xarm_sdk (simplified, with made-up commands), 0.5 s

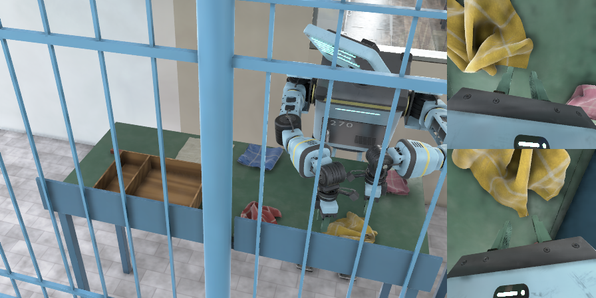R 663 -64 56, 0 -1 -100, 94 34 0, 43. L 550 79 59, 4 -1 -100, -100 0 -4, 34. Base. Camera 1863 -69 1170, -79 -22 -58, -27 96 0
right.set_servo_cartesian([663.0, -64.2, 55.9, -180.0, 0.3, 109.8])
right.set_gripper_position(335)
left.set_servo_cartesian([549.7, 79.0, 58.8, -177.9, -0.4, -90.0])
left.set_gripper_position(265)
base.move(0.0, 0.0, 0.0)

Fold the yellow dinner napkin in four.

right.set_servo_cartesian([664.9, -63.0, 37.7, -180.1, 0.3, 110.3])
left.set_servo_cartesian([548.1, 74.5, 37.9, -177.9, -0.5, -90.0])
base.move(-0.2, 0.0, 0.0)
